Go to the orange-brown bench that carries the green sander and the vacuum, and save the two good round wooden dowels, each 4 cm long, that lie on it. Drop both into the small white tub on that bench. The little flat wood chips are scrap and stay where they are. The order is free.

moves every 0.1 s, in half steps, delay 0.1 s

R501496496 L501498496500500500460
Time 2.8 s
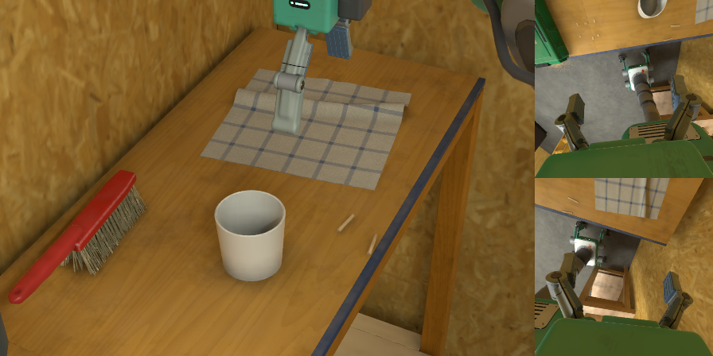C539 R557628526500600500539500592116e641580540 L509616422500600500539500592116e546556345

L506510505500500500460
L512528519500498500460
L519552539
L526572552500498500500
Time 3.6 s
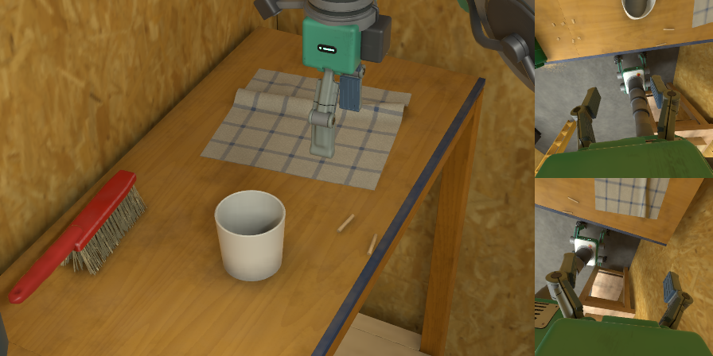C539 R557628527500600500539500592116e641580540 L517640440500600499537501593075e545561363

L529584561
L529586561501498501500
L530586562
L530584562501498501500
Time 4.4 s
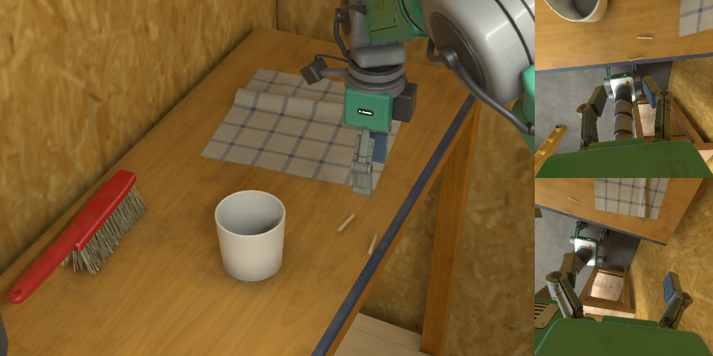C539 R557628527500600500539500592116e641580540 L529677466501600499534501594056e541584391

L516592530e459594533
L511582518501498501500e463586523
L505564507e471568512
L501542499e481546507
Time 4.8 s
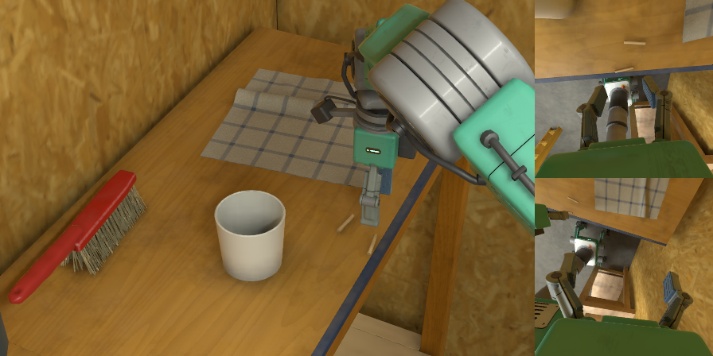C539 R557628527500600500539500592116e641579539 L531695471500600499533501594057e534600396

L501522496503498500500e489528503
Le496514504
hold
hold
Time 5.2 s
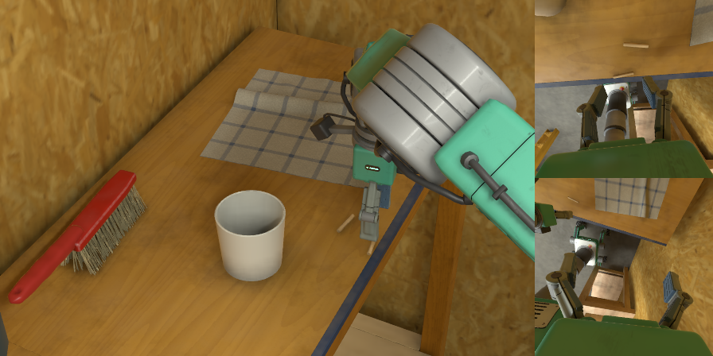C539 R557628527500600500539500592116e641579539 L531698471500600500532500595057e532603396

hold
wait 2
L503494494
hold
hold
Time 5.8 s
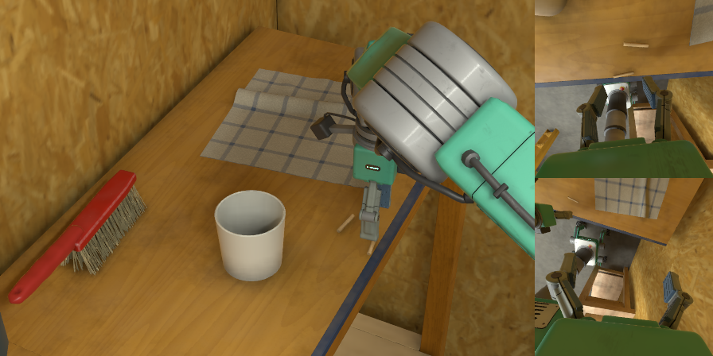C539 R557628527500600500539500592116e641579540 L531698471500600500532500595056e532602396

L501496496
hold
L500498497
L500514497
L500534497
L499544499e491546513
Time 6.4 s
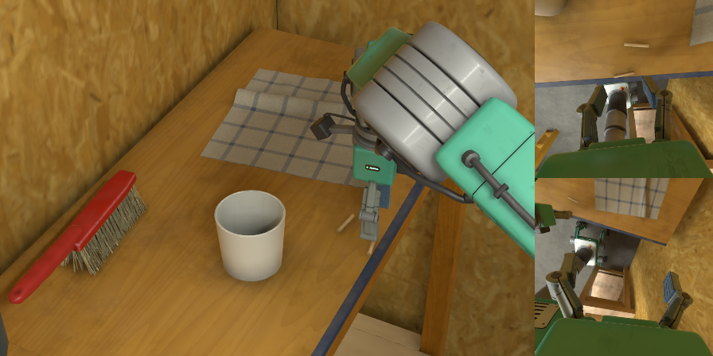C539 R557628527500600500539500592116e641579540 L531700471500600500532500595056e532604396

L499540499e483552507
L500530497e488542505
L500518497e498526509
L501508499e502516507
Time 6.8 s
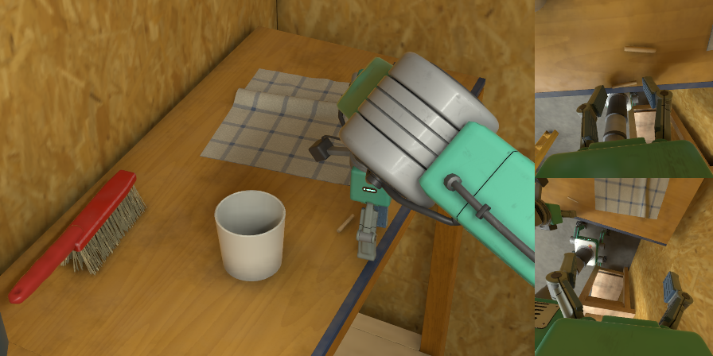C539 R557628527500600500539500592116e641579539 L530708471501600500532500595057e530611397

L503502497501500501479e500512506
L503502497
hold
hold
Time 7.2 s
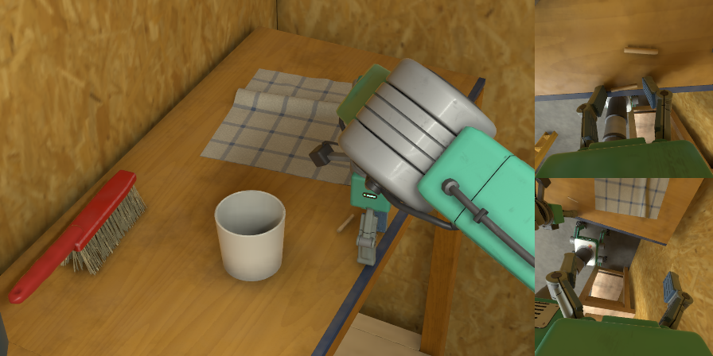C539 R557628527500600500539500592116e641580539 L530709471500600500532500595045e529611397

hold
hold
L503500497500500500500
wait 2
L503476497
L500448497
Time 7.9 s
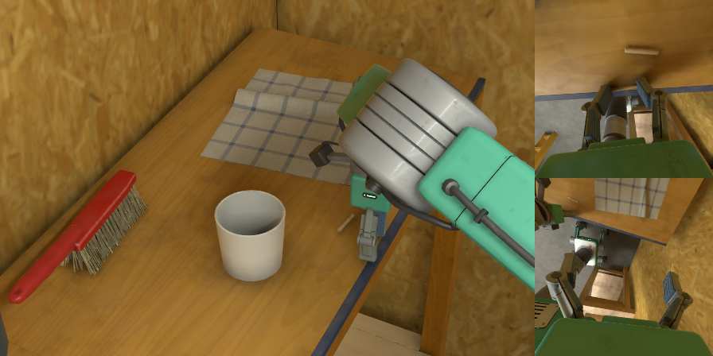C539 R557628527500600500539500592116e641580539 L530709471500600500532500595040e530611397

L496414496500502500500
L490400493500506500500e497460479
L468400490500506500500
L441416485499506499500
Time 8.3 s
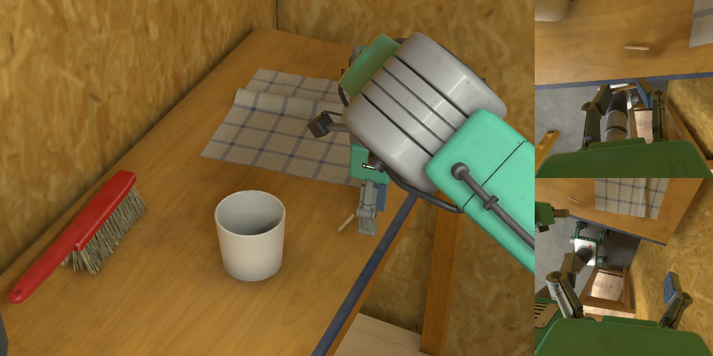C539 R558628527500600500539500592116e641579540 L529692471500600501535499594040e529601392

L414446482499508499500
L400474480500508500500
L394494478500506500500e472542489
L394500478501506501500e473550497
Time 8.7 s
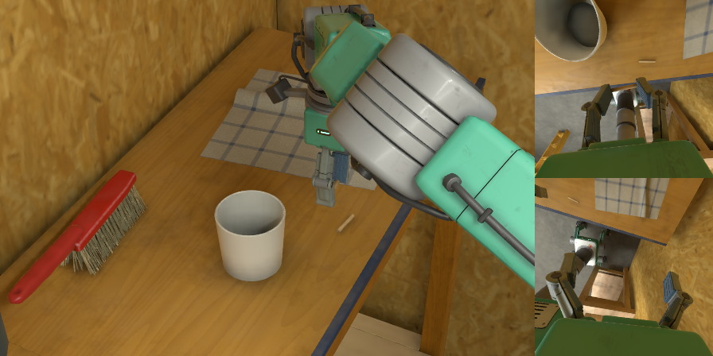C539 R557628527500600500539500592116e641579539 L511683468501600500539500592040e524603387

L405510480500508503500e482552502
L424516483500508503500
L451518489
L473514492500504500500
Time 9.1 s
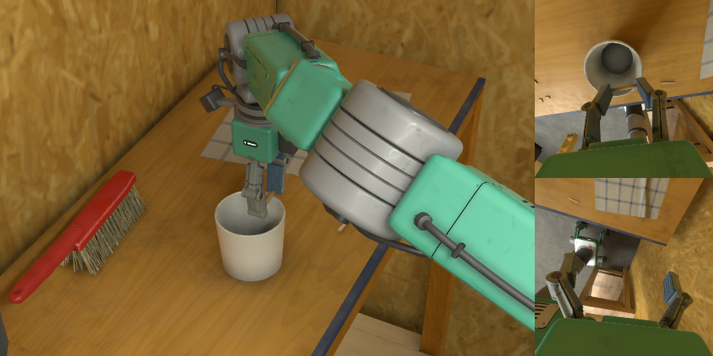C539 R557628526500600500539500592116e641580540 L492685465500600500544500590040e521612387

L490506493
hold
hold
L503496497
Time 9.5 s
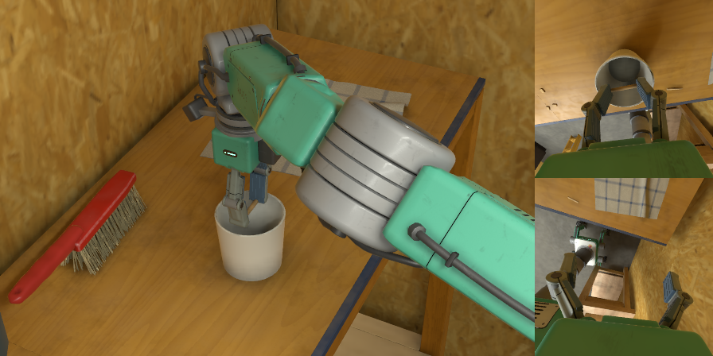C539 R557628527500600500539500592116e641580540 L489687465500600500545500589040e520613387

L503496497501500501510
L503498497500500500505
hold
L503498497500500500500
hold
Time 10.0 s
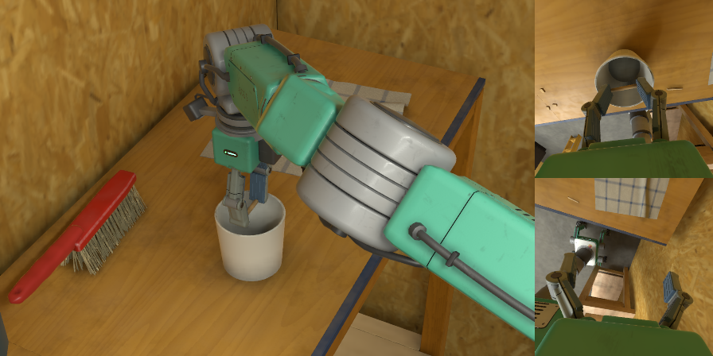C539 R557628527500600500539500592116e641580540 L489687465500600500545500589042e520613387

L501496496
hold
hold
hold
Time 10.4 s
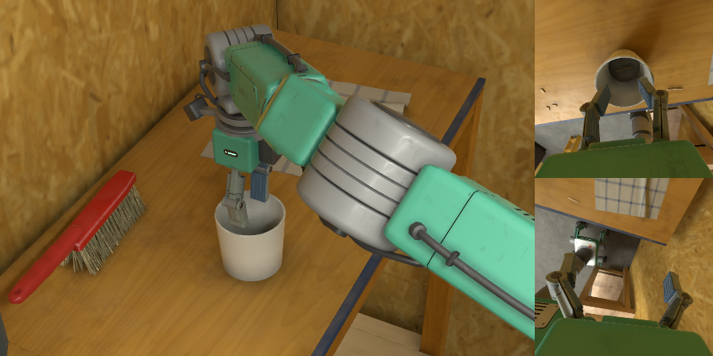C539 R557628527500600500539500592116e641580540 L489687465500600500545500589045e520613387

L504494498
L517484505
L536476514500500500511
L563476529500504500500
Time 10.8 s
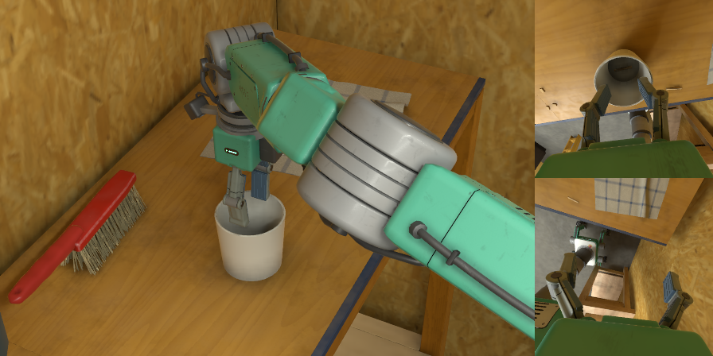C539 R557628527500600500539500592116e641580540 L491685466500600500545500589045e522611388

L582484541500508500500
L593492546500508500500
L593498546500508500500e535504539
L589516542500508500500e532518542
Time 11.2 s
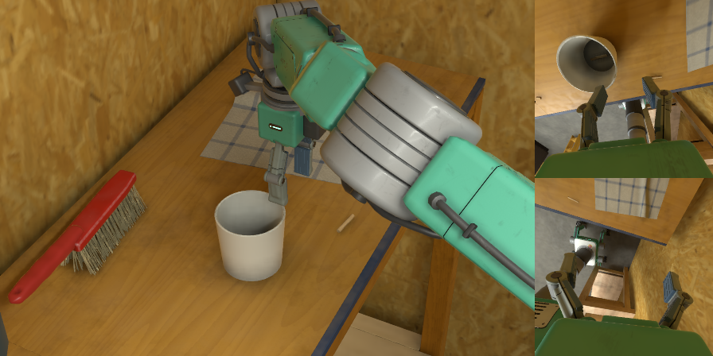C539 R557628527500600500539500592116e641579540 L508683475500600500549500587056e528608395

L579534538500508500500e532530542
L555552525501508501500
L529558513503510500500
L510548501501508499500
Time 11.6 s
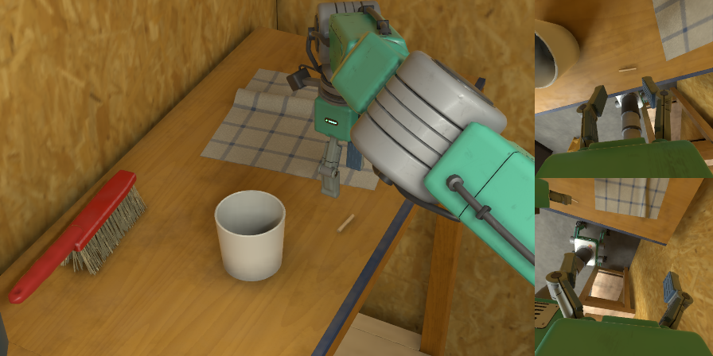C539 R558628527500600500539500592116e641579539 L522691482499600500554500584056e533613401

L504530496500506500500
L501512496
hold
hold
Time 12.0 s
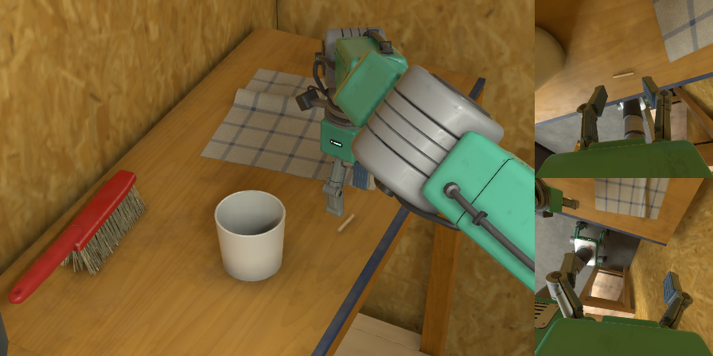C539 R557628527500600500539500592116e641579539 L523698482500600500557500582056e533616401

hold
L501516496
L501536496
L501544496500502500500
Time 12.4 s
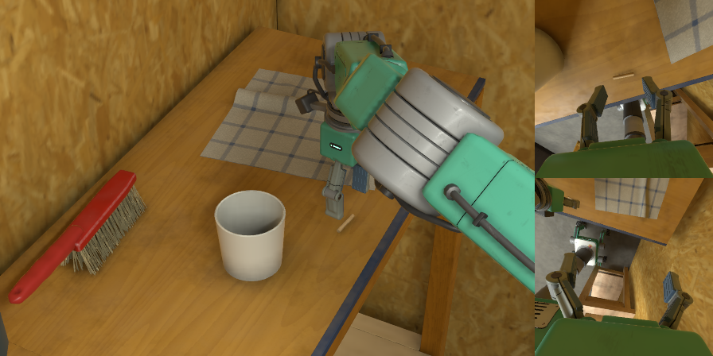C539 R557628526500600500539500592116e641579539 L523702482500600500557500582056e533618402

L500538497
L500528497
L501518496
L501508496
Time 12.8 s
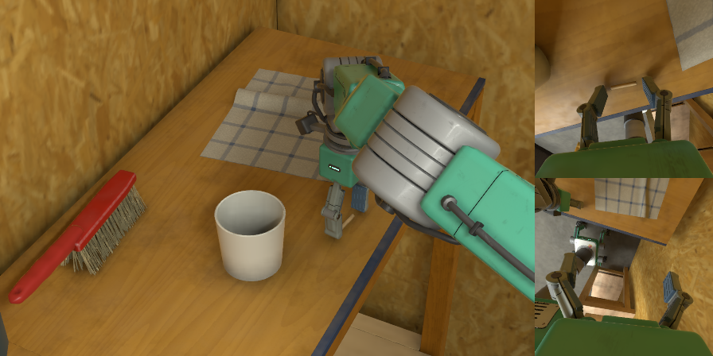C539 R557628527500600500539500592116e641579539 L522708482500600500558500581056e533622403

L501504496500500500480
hold
L501500496
hold
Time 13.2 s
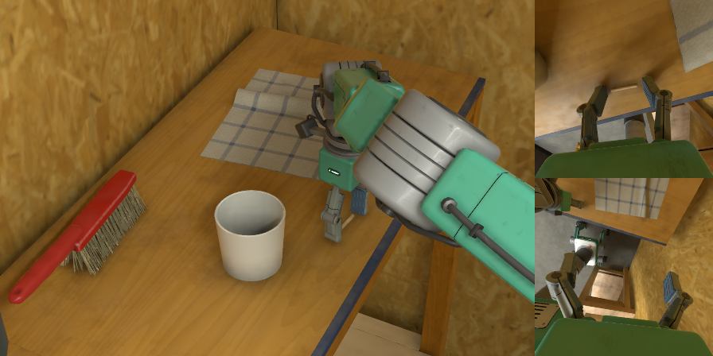C539 R557628527500600500539500592116e641579539 L522709482500600500558500581052e533623403

L501502496500500500500
L501502496
hold
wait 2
L501478496e500502500
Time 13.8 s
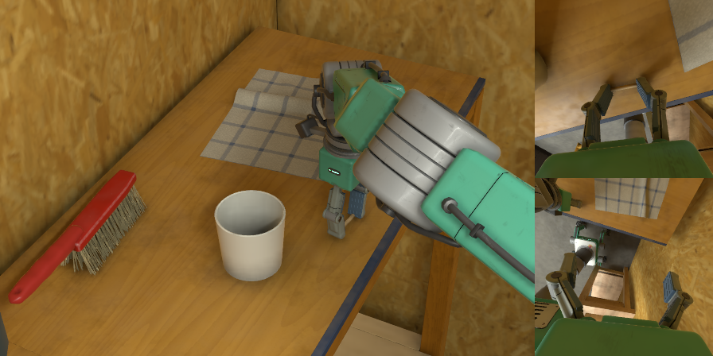C539 R557628527500600500539500592116e641579539 L522709482500600500558500581040e533623403

L501452496e498486496
R501496496 L498420496e501464490
L495404490e502454491
L478402483e496458483
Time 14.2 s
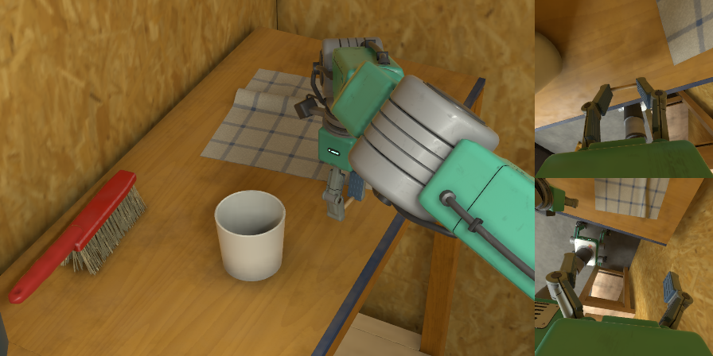C539 R557628527500600500539500592116e641579539 L522696482500600500558500581040e532615401

L456414471
L434442460
L419468452
L412488448
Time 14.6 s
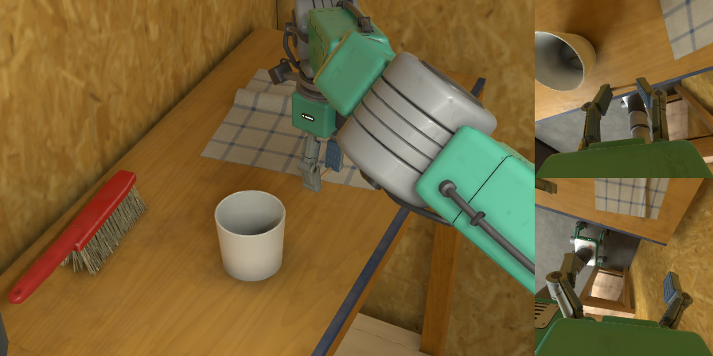C539 R557628526500600500539500592116e641579539 L509683475500600500558500581040e527609394

L412500448
L424510453
L438514461
L457516473e487532494
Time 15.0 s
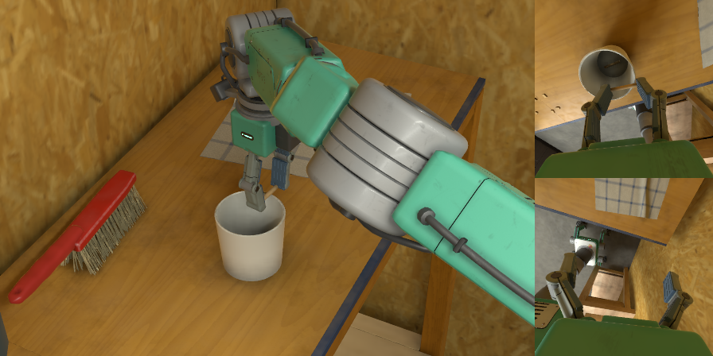C539 R557628526500600500539500592116e641579539 L494684468501600500558500581040e523611389

L475512483
L491506492
hold
hold
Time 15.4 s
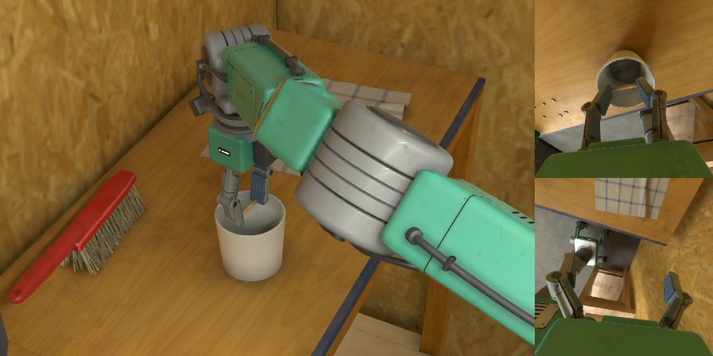C539 R557628526500600500539500592116e641579540 L489687465500600500558500581040e520614387

hold
L503498494500500500510
L501498496500500500505
hold
hold
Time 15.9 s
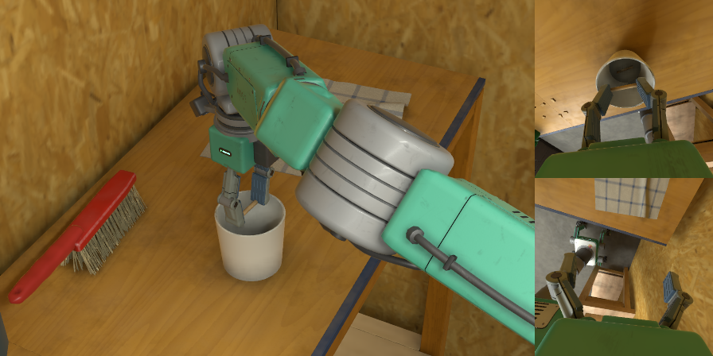C539 R557628527500600500539500592116e641579540 L489687465500600500558500581049e520614387

hold
hold
L504492496
L504470496
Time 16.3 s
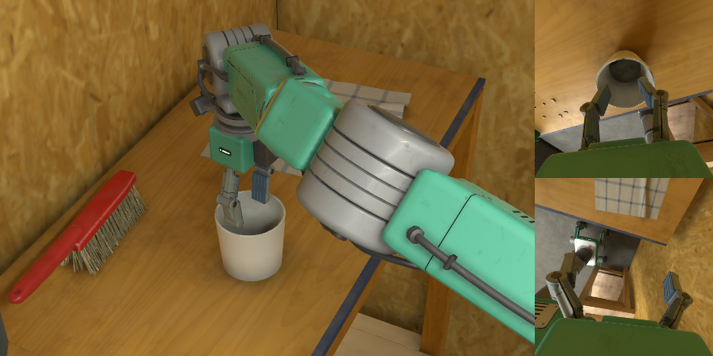C539 R557628527500600500539500592116e641579540 L489687465500600500558500581045e520614387

L501444496501500501535
L501414496
L503394497
L503394497
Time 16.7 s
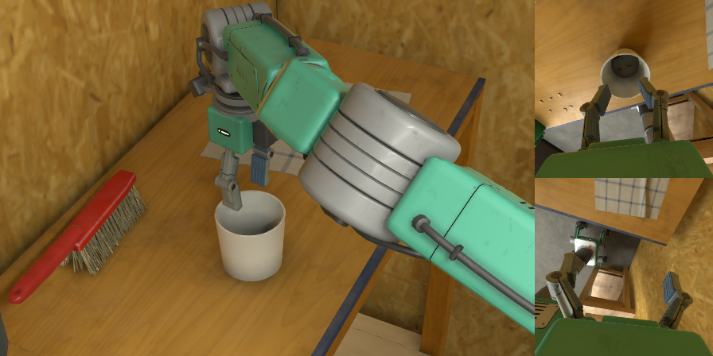C539 R557628527500600500539500592116e641579540 L489674465500600500558500581047e522606386

L504412496e516484512
L503438494
L500460494
L501480496
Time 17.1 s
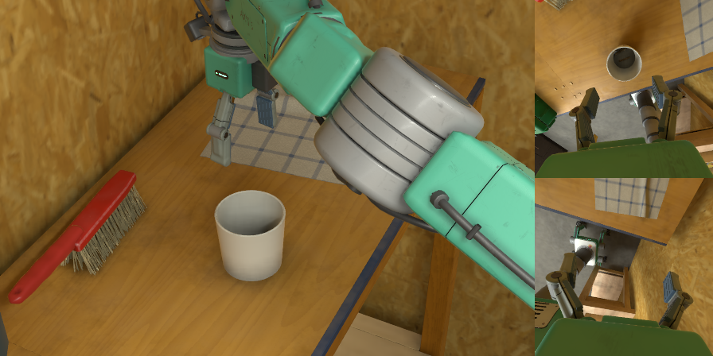C539 R557628527500600500539500592116e641580539 L489658465500600500558500581080e525601387

hold
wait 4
L503498494
hold
hold
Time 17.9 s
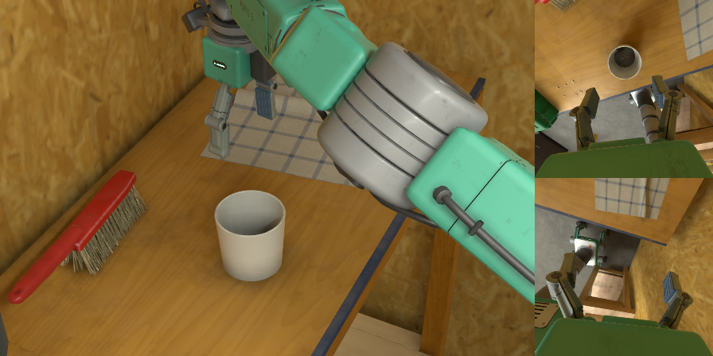C539 R557628527500600500539500592116e641580539 L489657465500600500558500581080e525601387

hold
hold
hold
hold
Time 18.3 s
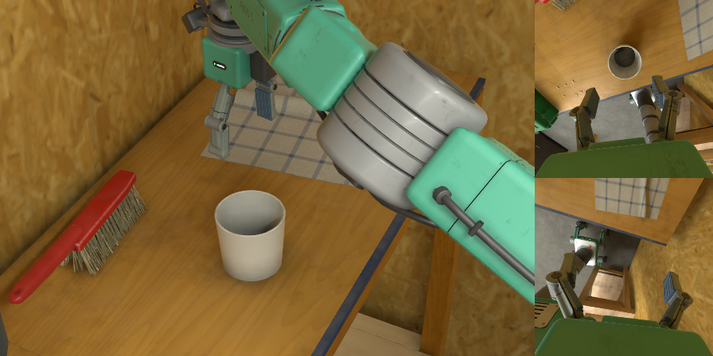C539 R557628527500600500539500592116e641580539 L489657465500600500558500581080e525601387

hold
hold
hold
hold
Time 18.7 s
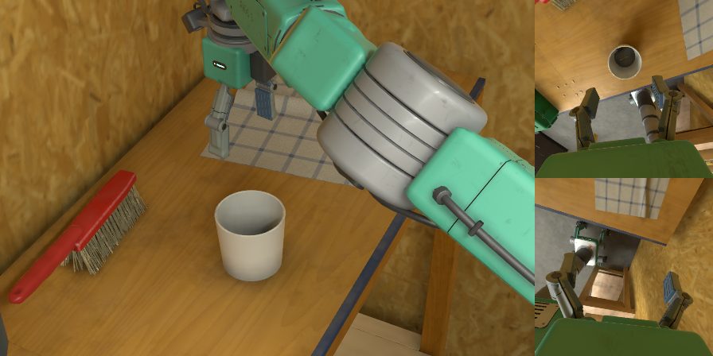C539 R557628527500600500539500592116e641580539 L489657465500600500558500581080e525601387

done
